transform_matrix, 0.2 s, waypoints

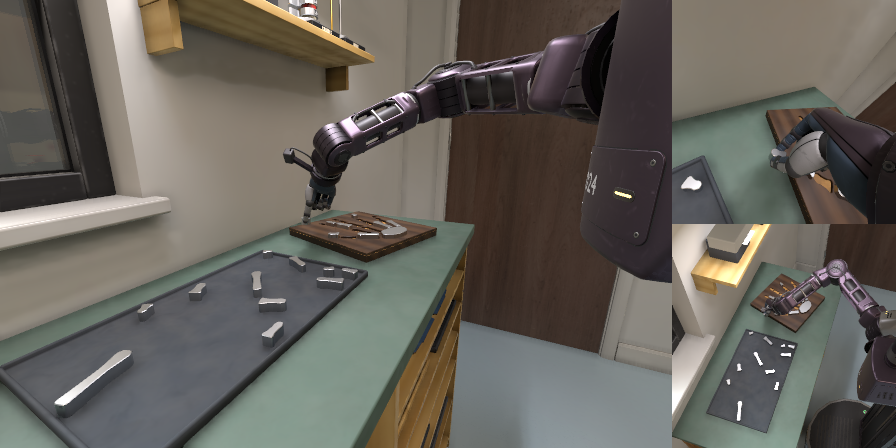R 556 -343 84, 31 12 -94, 33 -94 -1, 0, tips 13 30 105, 13 49 106, 5 36 59, -8 34 52, -18 34 47. Base. Camera 229 302 260, 35 -90 -26, -93 -36 -2
matrix: 0.890 0.333 0.311 0.556 0.313 -0.943 0.115 -0.343 0.331 -0.005 -0.944 0.084; gripper: 0.000; thumb: 0.013 0.030 0.105; index: 0.013 0.049 0.106; middle: 0.005 0.036 0.059; ring: -0.008 0.034 0.052; little: -0.018 0.034 0.047
base: 0.000 0.000 0.000

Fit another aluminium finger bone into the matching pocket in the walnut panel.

matrix: 0.943 -0.056 0.329 0.573 -0.053 -0.998 -0.019 -0.443 0.330 0.000 -0.944 0.074; thumb: 0.014 0.035 0.104; index: 0.014 0.044 0.104; ring: -0.008 0.034 0.054; little: -0.018 0.033 0.048
